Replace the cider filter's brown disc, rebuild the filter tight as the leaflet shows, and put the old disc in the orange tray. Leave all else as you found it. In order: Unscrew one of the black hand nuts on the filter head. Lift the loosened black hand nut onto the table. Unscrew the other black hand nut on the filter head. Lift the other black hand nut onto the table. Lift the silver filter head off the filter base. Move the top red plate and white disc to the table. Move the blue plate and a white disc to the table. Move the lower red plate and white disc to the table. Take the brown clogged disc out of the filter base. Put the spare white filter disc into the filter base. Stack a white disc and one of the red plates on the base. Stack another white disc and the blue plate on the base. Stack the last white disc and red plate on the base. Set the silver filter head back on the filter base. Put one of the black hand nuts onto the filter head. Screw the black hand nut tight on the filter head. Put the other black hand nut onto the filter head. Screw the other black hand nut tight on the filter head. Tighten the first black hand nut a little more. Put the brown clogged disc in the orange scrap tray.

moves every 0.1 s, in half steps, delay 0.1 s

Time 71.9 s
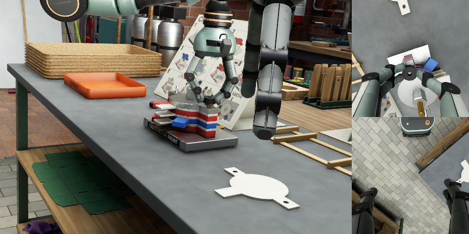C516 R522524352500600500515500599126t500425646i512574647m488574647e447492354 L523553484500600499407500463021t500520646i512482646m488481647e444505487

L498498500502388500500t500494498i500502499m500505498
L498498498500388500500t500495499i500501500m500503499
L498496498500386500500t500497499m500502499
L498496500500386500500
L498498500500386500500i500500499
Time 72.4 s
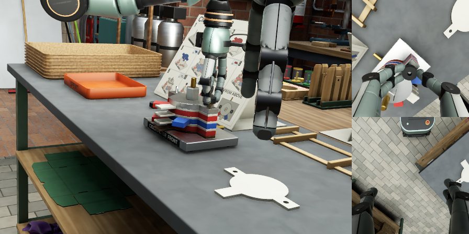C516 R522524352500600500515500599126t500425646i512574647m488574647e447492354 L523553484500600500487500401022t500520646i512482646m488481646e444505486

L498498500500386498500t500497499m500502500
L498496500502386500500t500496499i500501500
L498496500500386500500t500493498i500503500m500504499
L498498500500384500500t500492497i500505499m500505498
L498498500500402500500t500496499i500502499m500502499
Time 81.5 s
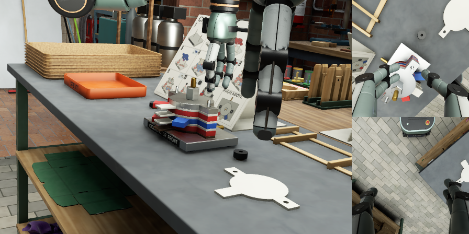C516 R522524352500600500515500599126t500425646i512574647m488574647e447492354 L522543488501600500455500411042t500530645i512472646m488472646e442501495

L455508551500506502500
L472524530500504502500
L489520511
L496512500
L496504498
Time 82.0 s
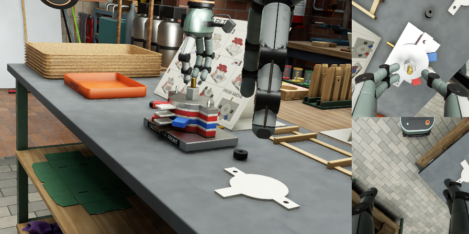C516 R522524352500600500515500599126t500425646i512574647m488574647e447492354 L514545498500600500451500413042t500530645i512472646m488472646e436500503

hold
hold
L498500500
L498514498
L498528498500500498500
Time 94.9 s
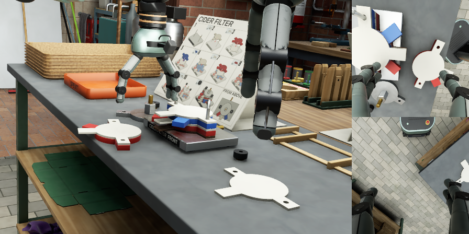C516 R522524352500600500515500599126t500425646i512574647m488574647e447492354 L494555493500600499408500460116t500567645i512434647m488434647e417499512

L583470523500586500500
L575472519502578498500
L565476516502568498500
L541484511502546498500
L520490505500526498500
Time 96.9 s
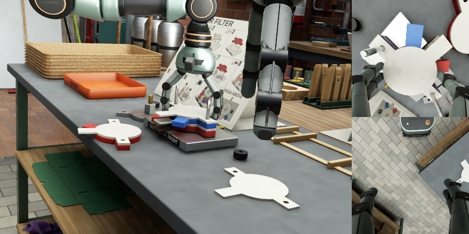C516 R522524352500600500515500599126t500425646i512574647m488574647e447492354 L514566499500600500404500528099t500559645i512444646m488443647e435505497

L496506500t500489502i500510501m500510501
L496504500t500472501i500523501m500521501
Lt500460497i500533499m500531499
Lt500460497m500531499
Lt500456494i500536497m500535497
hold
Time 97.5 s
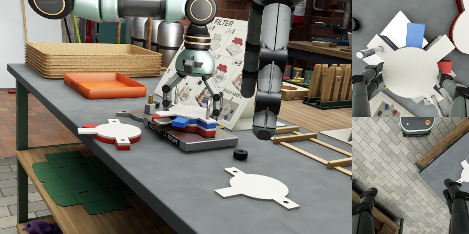C516 R522524352500600500515500599126t500425646i512574647m488574647e447492354 L514567499500600500404500528095t500557646i512445647m488445647e434505496

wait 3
L498492500
L498480500
L498466498
L496458498
L496454498
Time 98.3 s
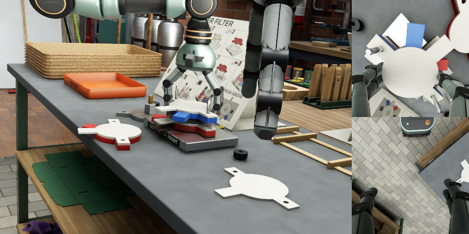C516 R522524352500600500515500599126t500425646i512574647m488574647e447492354 L514562499500600500404500528095t500557646i512445647m488445647e434504499

L498454498
L498458498
L498460500
L498464500
L498472498
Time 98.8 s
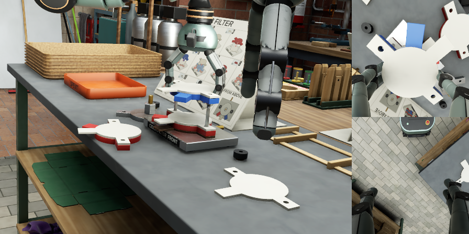C516 R522524352500600500515500599126t500425646i512574647m488574647e447492354 L514551499500600500404500528095t500557646i512445647m488445647e435501502

L498484498
hold
hold
L478488493500502500500
L457482487500506500500
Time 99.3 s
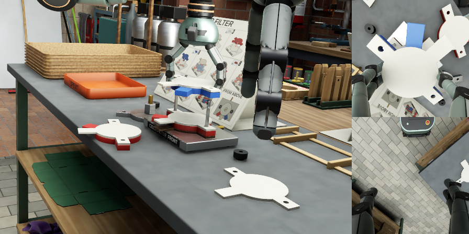C516 R522524352500600500515500599126t500425646i512574647m488574647e447492354 L513549498500600500404500529095t500557646i512445647m488445647e434500504

L425492479500514500500
L400510472500518500500
L392532469500520500500
L392550469500520500500
L398560471498518502500
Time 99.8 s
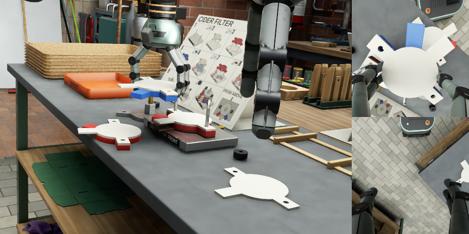C516 R522524352500600500515500599126t500425646i512574647m488574647e447492354 L488555491501600501410500544095t500557646i512445647m488445647e412496516

L405564474498516502500
L437568480498512500500
L469570488500506500500t500467498i500527499m500527499
L488552495t500489501i500509501m500509501
L496524498t500501500i500499500m500499500
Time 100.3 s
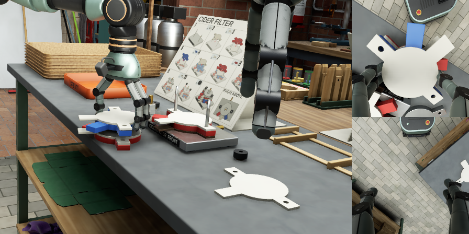C516 R522524352500600500515500599126t500425646i512574647m488574647e447492354 L474572487500600500414500552096t500558646i512445647m488444647e399502510

L498508500t500502500i500498500m500498500
Lt500502500i500497500m500497500
Lt500503500i500496500m500496500
Lt500510499i500489500m500490500
Lt500507500i500492500m500493500
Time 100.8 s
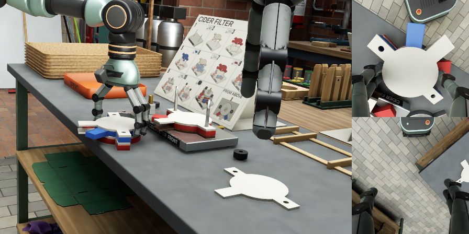C516 R522524352500600500515500599126t500425646i512574647m488574647e447492354 L474574487500600500414500552109t500564645i512439647m488438647e399502510

Lt500504500
hold
L498494500t500499500
L500476500500502500500
L506454500500508500500
L534440508500532500500
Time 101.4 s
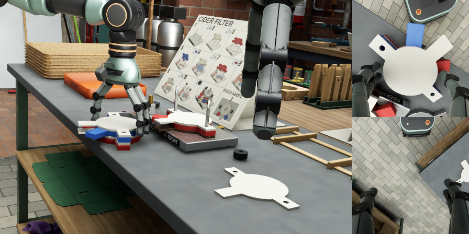C516 R522524352500600500515500599126t500425646i512574647m488574647e447492354 L475571487500600500415500553116t500567645i512434647m488434647e400500513

L565430518500560500500
L585432523500576500500
L593436524500582500500
L595442524500584500500
L591448524500584500500
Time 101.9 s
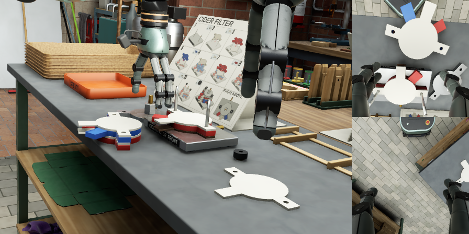C516 R522524352500600500515500599126t500425646i512574647m488574647e447492354 L495553493500600500462500592116t500567645i512434647m488434647e420499512

L581468521502576498500
L567490518502564498500
L541500511502544500500
L524500506500526498500
L508500502500512498500
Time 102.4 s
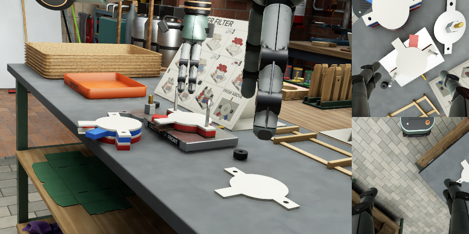C516 R522524352500600500515500599126t500425646i512574647m488574647e447492354 L514548498499600499518501598116t500567645i512434647m488434647e435500503

hold
hold
hold
L498516498
L498536498502498498500
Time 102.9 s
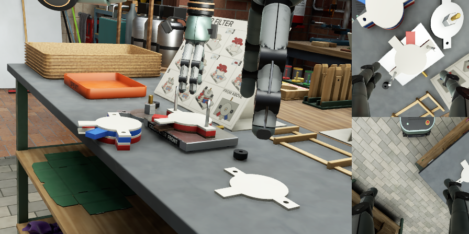C516 R522524352500600500515500599126t500425646i512574647m488574647e447492354 L514549499500600499522501598116t500567645i512434647m488434647e435501502

L498552498
L498562500
L498564500500500500500
L498556498t500496500i500504500m500504500
L498542498t500488500i500512500m500512500
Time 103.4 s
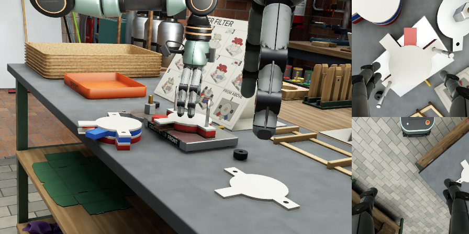C516 R522524352500600500515500599126t500425646i512574647m488574647e447492354 L514565499500600500521500598116t500567645i512434647m488434647e435505496

L496526498m500512500
L496512498t500491500i500511500m500511500
L496506500t500504501i500499500m500499500
L498504500t500488503i500510501m500510501
L498502500t500470501i500522501m500522501
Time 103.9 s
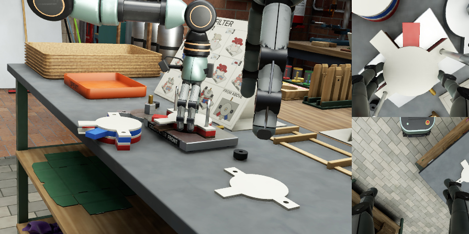C516 R522524352500600500515500599126t500425646i512574647m488574647e447492354 L514571498500600500521500598100t500561646i512443647m488444647e435506495

Lt500458497i500532499m500532499
hold
Lt500457494i500536497m500535497
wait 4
L496488498
L496476498
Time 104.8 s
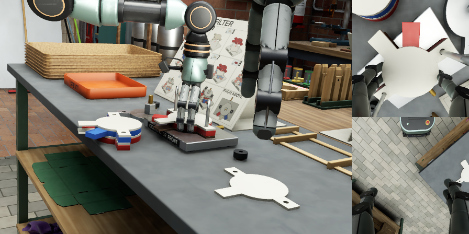C516 R522524352500600500515500599126t500425646i512574647m488574647e447492354 L514571499500600500521500598095t500557646i512445647m488446647e434506495

L498464498
L498458498
L498454498
L498454500
L498458500
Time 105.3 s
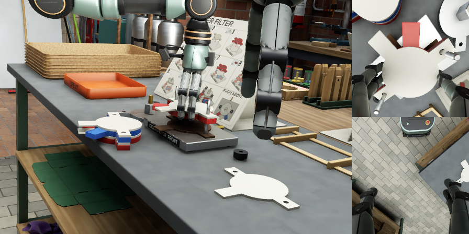C516 R522524352500600500515500599126t500425646i512574647m488574647e447492354 L514561498500600500521500598095t500557646i512445647m488446647e434504499

L498460498
L498458498
L498458500
L498466498
L496474498
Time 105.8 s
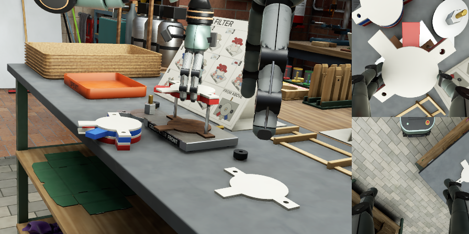C516 R522524352500600500515500599126t500425646i512574647m488574647e447492354 L514551499500600500521500598095t500557646i512445647m488446647e435501502

L496484498
L498492500
hold
hold
L478490493500504500500
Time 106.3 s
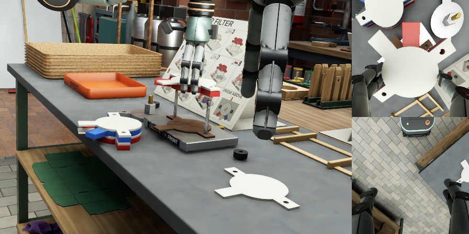C516 R522524352500600500515500599126t500425646i512574647m488574647e447492354 L515549499500600500521500598095t500557646i512445647m488446647e435500503

L457486487500508500500
L429494481500512500500
L405510474500516500500
L396534469500518500500
L402552470498518500500
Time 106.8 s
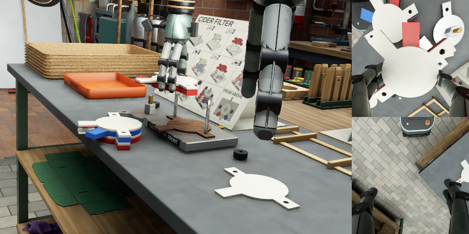C516 R522524352500600500515500599126t500425646i512574647m488574647e447492354 L498550494500600501531499595095t500557646i512445647m488446647e418498513

L406562472498516502500
L411560474500516502500
L433550480500512500500
L455540485500508500500
L478528493
